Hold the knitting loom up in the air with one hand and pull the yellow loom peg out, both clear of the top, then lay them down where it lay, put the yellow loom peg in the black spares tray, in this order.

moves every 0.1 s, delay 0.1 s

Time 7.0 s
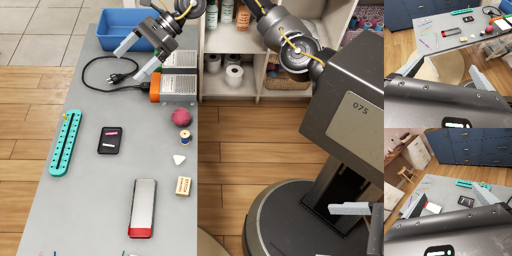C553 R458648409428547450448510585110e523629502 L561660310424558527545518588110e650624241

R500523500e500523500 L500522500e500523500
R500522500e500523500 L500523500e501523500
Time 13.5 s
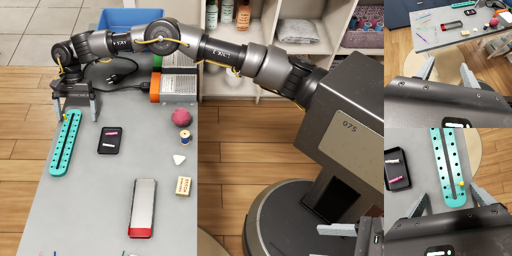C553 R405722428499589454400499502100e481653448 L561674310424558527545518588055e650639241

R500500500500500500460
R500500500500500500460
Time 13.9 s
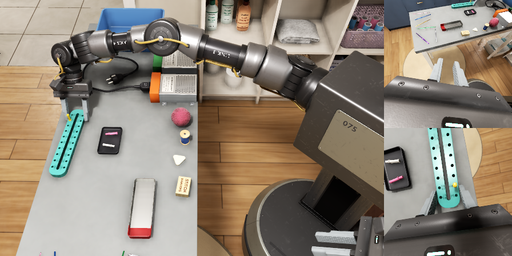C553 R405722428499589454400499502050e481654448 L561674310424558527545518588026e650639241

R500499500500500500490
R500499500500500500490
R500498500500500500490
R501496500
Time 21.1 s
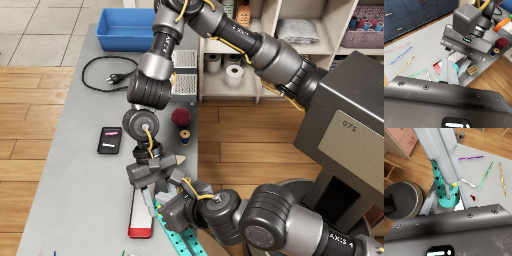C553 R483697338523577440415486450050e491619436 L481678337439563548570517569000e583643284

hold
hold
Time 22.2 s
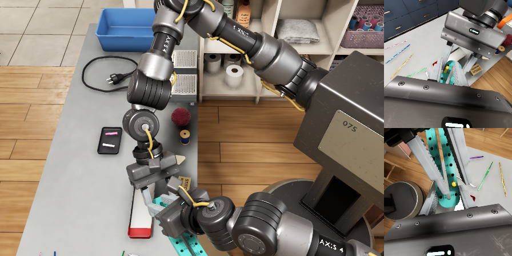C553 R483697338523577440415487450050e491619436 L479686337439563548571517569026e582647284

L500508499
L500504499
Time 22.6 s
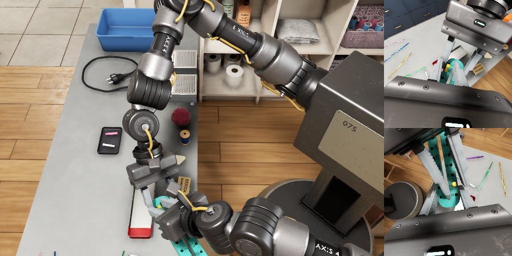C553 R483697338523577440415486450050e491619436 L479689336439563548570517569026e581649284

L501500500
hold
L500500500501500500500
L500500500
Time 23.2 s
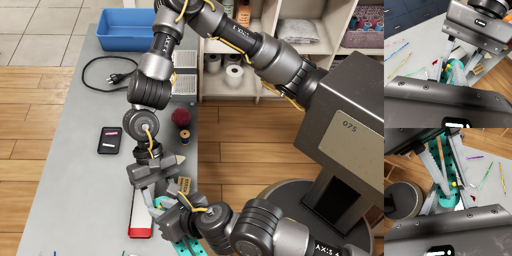C553 R483697338523577440415486450050e491619436 L479689336439563548570516569026e581650284

hold
hold
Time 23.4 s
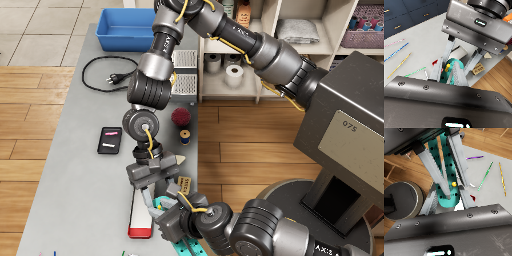C553 R483697338523577440415487450050e491619436 L479689336439563548570516569026e582650283

L500500500
hold
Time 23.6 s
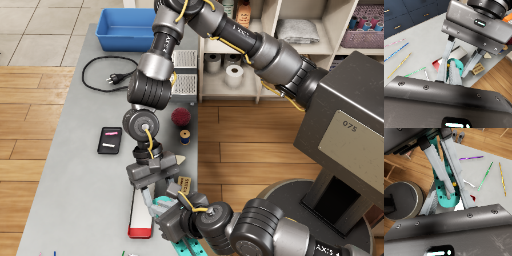C553 R483697338523577440415486450050e491619436 L479689336439563548570516569007e582650283

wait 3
L500499500
L500497501
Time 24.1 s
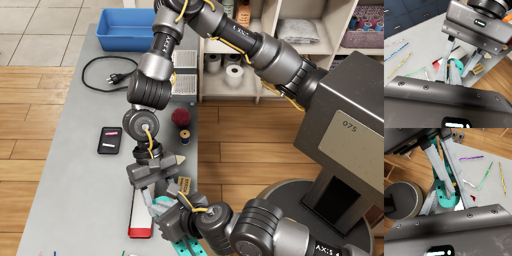C553 R483697338523577440415487450050e491619436 L479689336439563548570516569007e582650284

L500493502
L500490503
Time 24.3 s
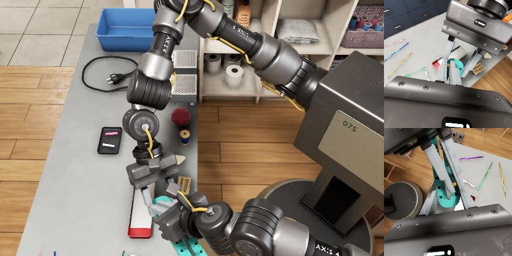C553 R483696338523577440415486450050e491619436 L479689336439563548570516569007e582650284

L501487504
L501485504
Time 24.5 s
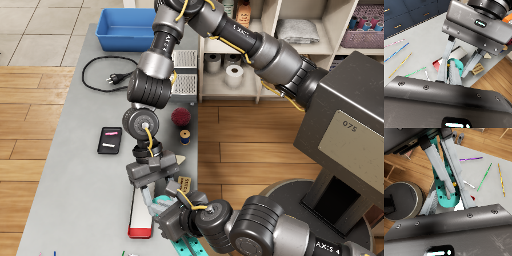C553 R483695338523576439415486450050e492619437 L479688337439564547570516569007e581649284

L500483505
L500482504
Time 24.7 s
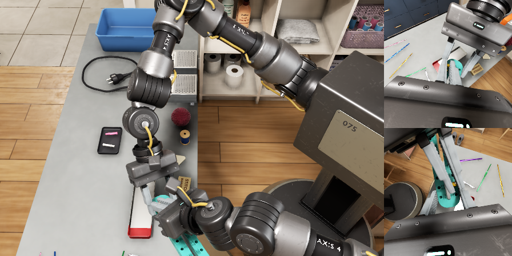C553 R483695338523576439415486450050e492619437 L479685337439563548570516569007e581647285

L502487500
L504488499
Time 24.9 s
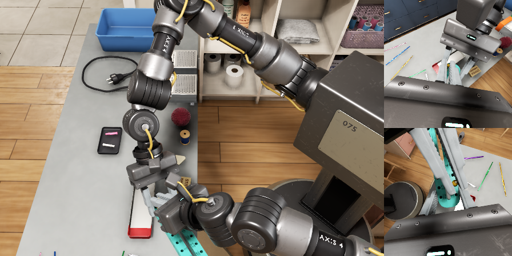C553 R483697338523577440415487450050e491619436 L479682338439563548570516569007e581646286

L506488497
L508489495
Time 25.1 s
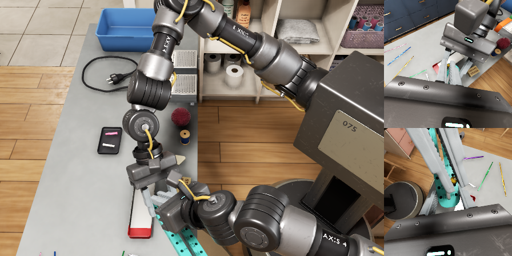C553 R483697338523577440415487450050e491619436 L480680338439563548570516569007e582644285

L507492494
L506495496
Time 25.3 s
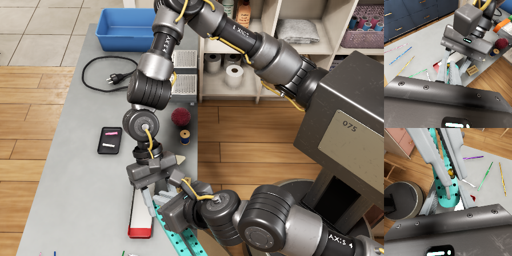C553 R483697338523577440415487450050e491619436 L481678337438563548570516569007e583643284

L503497498
hold
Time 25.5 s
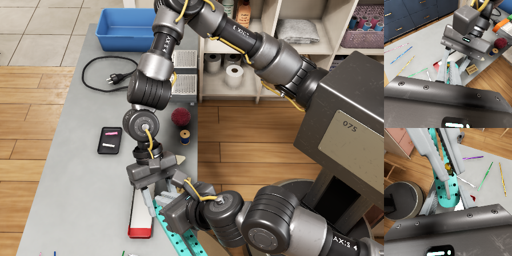C553 R483697338523577440415487450050e491619436 L482677336439563548570516569007e584642283

hold
L500500500
hold
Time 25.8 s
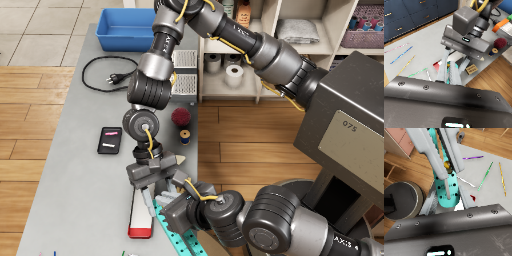C553 R483697338523577440415487450050e491619436 L482677336439563548570516569007e584642283

R499500501 L501499499
R497500504500501500500 L502498499499501500500
R493500509500502500500 L503497499498502501500
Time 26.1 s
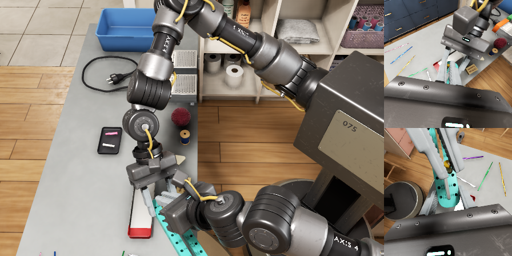C553 R483697338523577440415486450050e491619436 L482677336439563548570516569007e584642283

R489500515501503500500 L504497501497503502500
R483501521501503500500 L504497502496504504500
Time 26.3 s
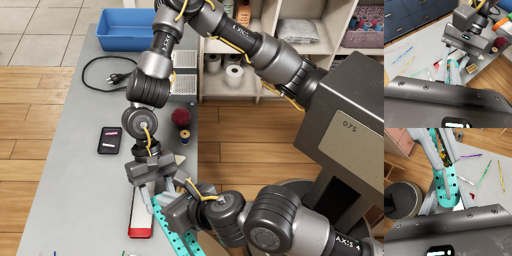C553 R481697340522577440414486451050e492619437 L483676336439563548571518568007e585641283

R478502527502505500500 L505497503494506505500
R472502533502506500500 L505497504492508507500
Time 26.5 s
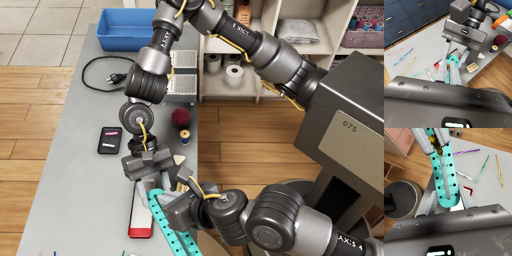C553 R478697344520578441413487453050e492619440 L484675336439563548573522565007e585641282

R468503540503507500500 L506496506490510508500
R462503546503508500500 L506496507488512510500
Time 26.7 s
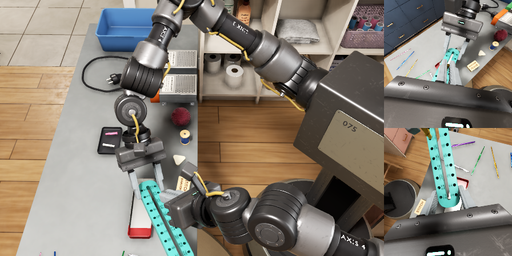C553 R472698351518579441411488457050e492620444 L485675337438563548575529559007e586640281

R458503551503510500500 L506497509486514511500
R455504555504510500500 L506498510484516512500
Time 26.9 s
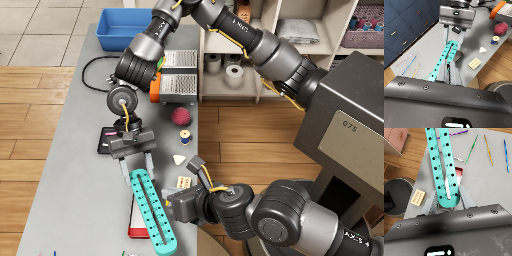C553 R464698360515580442409489461050e493621449 L486674338438562548578539550007e587638281

R454504557504510500500 L506497511484516513500
R453504557504510500500 L506498512484516513500
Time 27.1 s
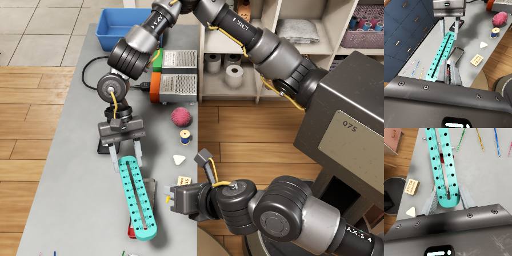C553 R455699371511581443406490467050e494622455 L487674340438563547579550536007e587636281

R453504557504511500500 L505499512484516513500
R453504558504511500500 L505499513483517513500
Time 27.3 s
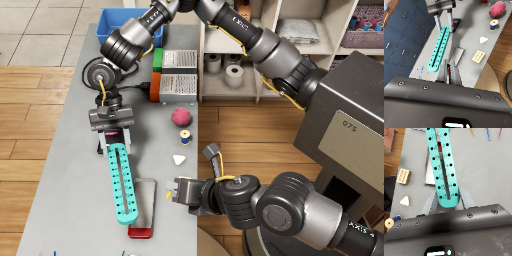C553 R446700382507583444404490473050e495623458 L488673343438562547577560522007e588634282

R453505558504511500500 L505499513483517513500
R454505556504510500500 L505498513484517513500
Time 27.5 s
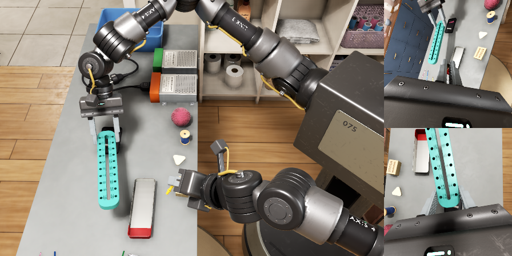C553 R437701393504584446402491480050e495624460 L489673345438562547573568506007e588632283

R454506555505510500500 L505498512484517513500
R457508550504509501500 L505499511484516513500
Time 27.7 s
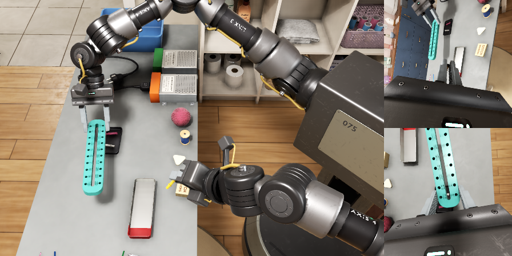C553 R428702404500585448401492487050e494626460 L490673348438562548566574490007e589630284

R460511545504508501500 L505499511484515513500
R465514539503507501500 L505499511486514512500
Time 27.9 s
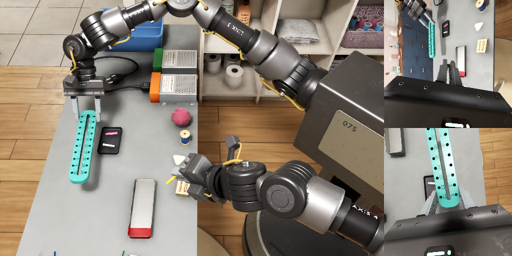C553 R420704414497587450401492492050e492628458 L491673350437562548557578475007e589628285

R469517532502506500500 L504498509488512510500
R473520525501505500500 L503499508490510508500
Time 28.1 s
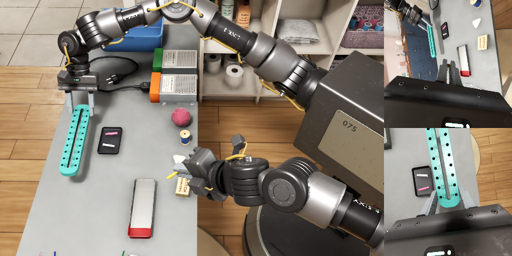C553 R414706421495588452400492496050e489632456 L492673352437561548548579463007e590626286

R477521519501504501500 L503499507491509507500
R483521513501503501500 L502500505493507505500
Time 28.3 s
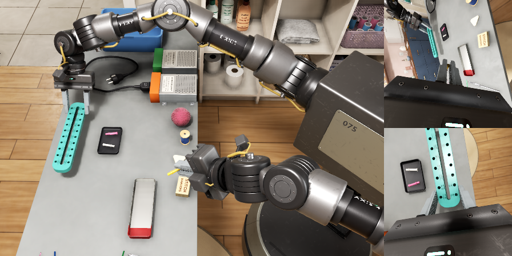C553 R408711426494588453400493499050e486638453 L492672354437561548542579454007e590625287

R489521508 L502499503495505504500
R493519503 L502499502497503502500
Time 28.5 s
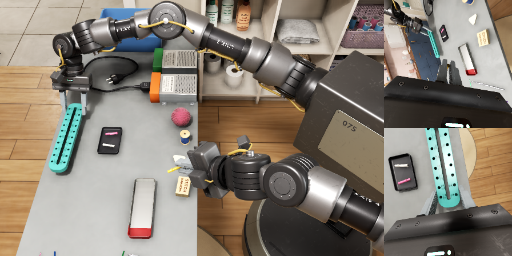C553 R405715428493588454400492501050e484643452 L492673355437561547537578449007e590624288

R495516502
R497512501
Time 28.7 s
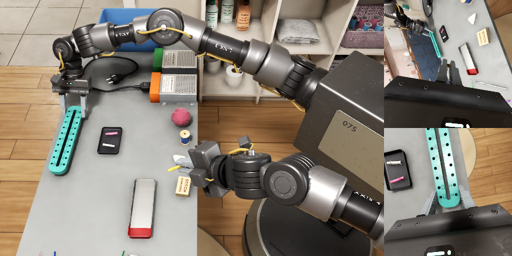C553 R404719429493588454400492501050e483647451 L493672355437561548535577447007e590623288

R498509500 L500499500500500501500
R499505499
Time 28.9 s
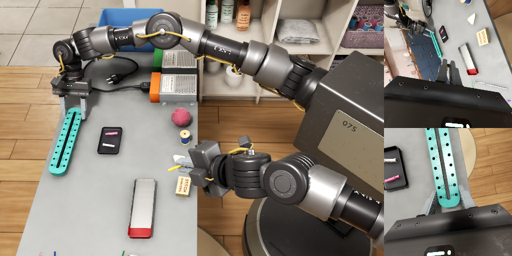C553 R403721429493588454400492501050e482650451 L492673355437561547535577447007e590623288

R500502499
R500501500
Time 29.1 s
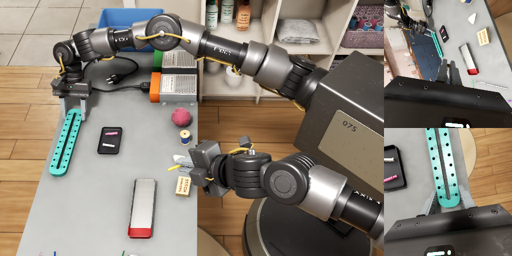C553 R403722429493588454400492501050e482651450 L492672355436561547534577447007e590623288

R500502500
hold
hold
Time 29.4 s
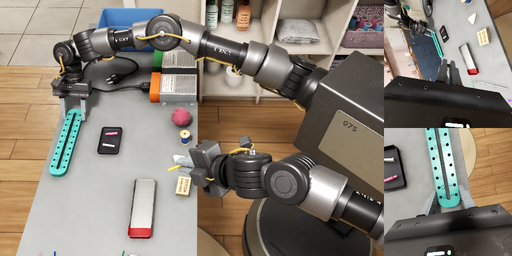C553 R403722429493588454400492501050e482652450 L493672355436561548534577447007e590623288

R500502500500500501514 L500500500
hold
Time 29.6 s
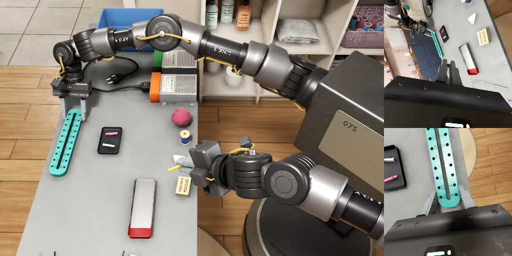C553 R403722429493588454400492501050e482652450 L493672355436561548534577447007e590623288

R500501500500500500500
hold
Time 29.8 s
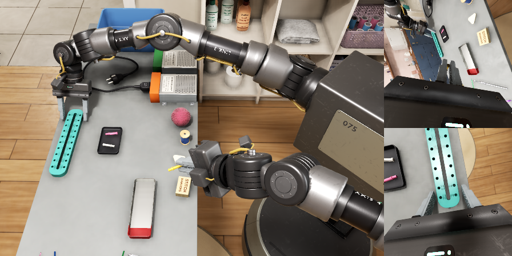C553 R403722429492588454400491501063e482651451 L493672355436561548534577447007e590623288

R501500500
R502498500
